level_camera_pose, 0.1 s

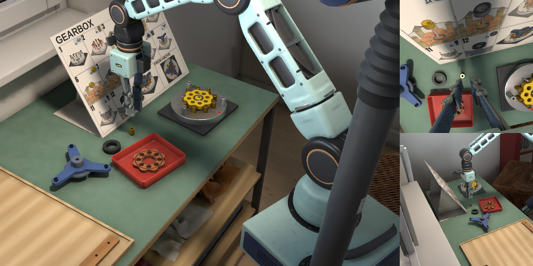R -149 811 1099, 0 100 0, 53 0 85, 21. Base. Camera 903, 2 63 77, 100 -4 0
R463703525500600500553500585021 B500500500

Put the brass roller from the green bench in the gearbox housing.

R459710523499600500531500595021
